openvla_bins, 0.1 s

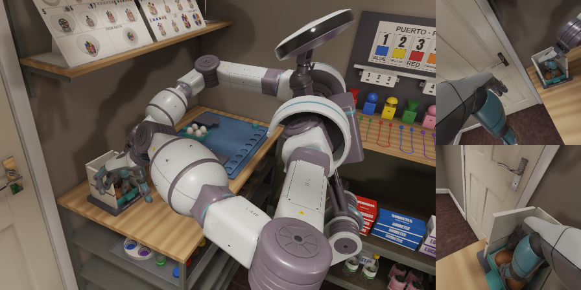R -421 185 1332, -2 94 34, -100 1 -7, 25, tips 21 27 154, 22 89 155, 9 55 93. L -274 141 966, -6 86 51, 96 20 -22, 119, tips 22 14 152, 30 -130 154, 6 -130 154. Base. Camera 931, 5 -86 -51

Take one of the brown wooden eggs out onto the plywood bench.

128 129 129 128 128 128 53 128 128 128 128 128 128 128 128 128 128 128 128 128 128 128 255 128 128 128 128 128 128 128 128 128 128 128 128
